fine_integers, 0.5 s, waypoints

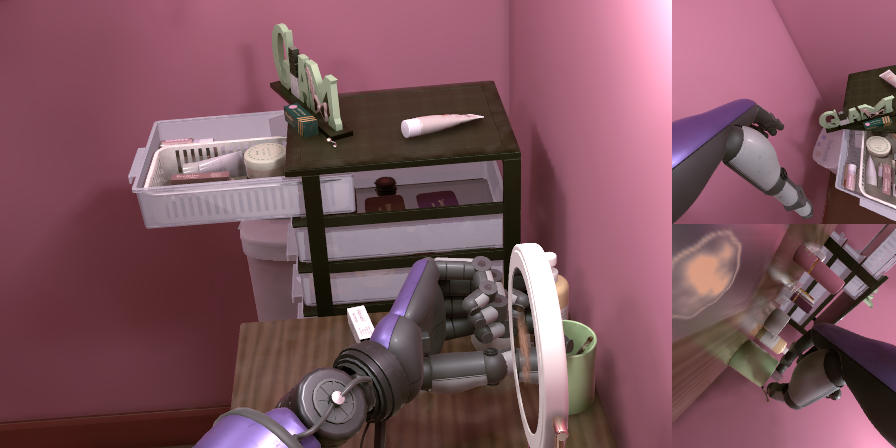R 710 -724 -6, 79 -62 -2, 62 79 -6, 4, tips 37 56 218, 36 110 219, 10 62 126, -16 58 117, -34 58 109. L 760 83 343, 0 0 -100, -100 0 0, 168, tips 26 19 216, 37 -182 218, 7 -183 219, -22 -184 213, -49 -181 180. Camera -172 -1313 765, 59 63 -50, 70 -71 -9
70984,-72359,-640,4859,15480,-5618,357,3703,5626,21808,3643,11013,21905,965,6194,12629,-1559,5770,11686,-3404,5845,10942,76037,8267,34273,-22238,22182,25,16800,2645,1856,21619,3681,-18244,21828,700,-18304,21923,-2187,-18394,21276,-4901,-18086,17995

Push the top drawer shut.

70298,-69870,5647,5383,16103,-5520,377,3693,5578,21774,3636,10997,21905,965,6160,12682,-1604,5756,11723,-3216,5881,10890,76069,8276,34290,-22236,22181,12,16800,2645,1856,21619,3681,-18244,21828,700,-18304,21923,-2187,-18393,21276,-4901,-18085,17995
